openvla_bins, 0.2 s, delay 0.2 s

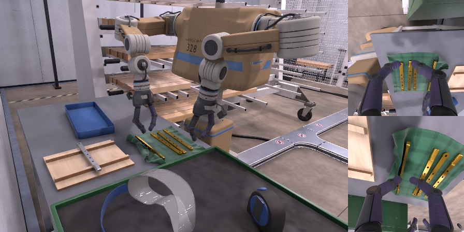R -102 47 902, 10 97 22, 67 -23 71, 16, tips 0 -17 145, 0 15 146. L 86 68 820, -13 87 47, -81 18 -56, 23, tips 0 20 146, 0 -20 147. Base. Camera 459, 5 -93 -37

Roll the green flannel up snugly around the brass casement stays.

129 129 127 128 129 128 36 128 128 128 128 128 128 129 128 128 128 128 128 46 128 128 128 128 128 128 128 128 128
